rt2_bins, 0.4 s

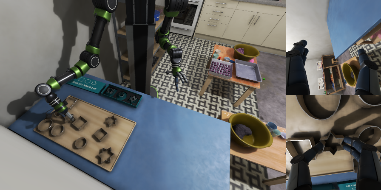R 594 -494 832, -1 0 -100, -55 -83 0, 52, tips 0 -35 145, 12 34 147, -12 34 147. L 422 273 941, 94 14 -32, -31 -5 -95, 126, tips 0 75 145, 12 -74 147, -12 -74 147. Base. Camera 1058 -22 1612, -64 3 -77, 3 100 1

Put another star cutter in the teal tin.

0 128 128 133 128 128 128 190 128 134 127 128 123 127 128 124 127 128 128 128 128 128 128 0 128 128 128 128 128 128 128 128 128 128 128 128
